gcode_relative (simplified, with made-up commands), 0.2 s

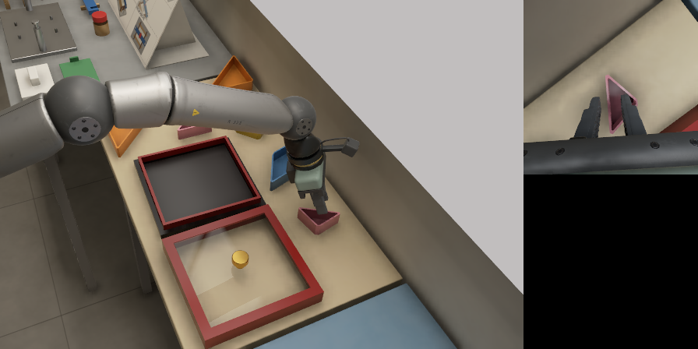R 813 -95 60, 29 -19 -94, -54 -84 0, 26. Camera 360 -664 853, 33 62 -71, 90 -43 5

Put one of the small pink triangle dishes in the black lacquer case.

G91 G1 X0.0 Y3.6 Z-5.5
